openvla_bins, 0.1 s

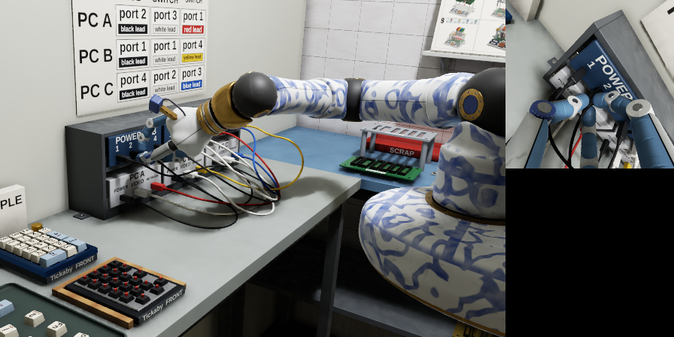R -200 -26 943, -81 37 45, 22 -52 83, 6, tips 0 -10 146, 11 7 145, -9 4 146. Base. Camera 383, 6 -95 -29

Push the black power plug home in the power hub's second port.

127 128 129 128 128 128 0 128 128 128 128 128 128 128 128 128 128 128 128
